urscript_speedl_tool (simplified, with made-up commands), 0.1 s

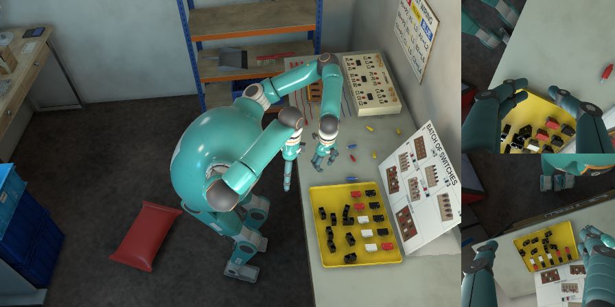R 81 1035 844, 0 100 0, 29 0 96, 126, tips 0 -75 146, 12 74 147, -12 74 147. L 239 1280 1053, -1 100 0, 89 1 46, 32, tips 0 25 145, 12 -24 147, -12 -24 147. Base. Camera 2188, -9 74 67, 99 12 0

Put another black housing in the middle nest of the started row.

right: speedl(in_tool([0.000, 0.000, 0.000, 0.00, 0.00, 0.00]), a=5)
right: rq_move(0)
right: set_thumb([0.000, 0.000, 0.000])
right: set_index([0.000, 0.000, 0.000])
right: set_middle([0.000, 0.000, 0.000])
left: speedl(in_tool([-0.239, -0.162, 0.001, -0.04, 0.00, 0.45]), a=5)
left: rq_move(191)
left: set_thumb([0.000, 0.000, 0.000])
left: set_index([0.000, 0.000, 0.000])
left: set_middle([0.000, 0.000, 0.000])
set_base([0.000, 0.000, 0.00])
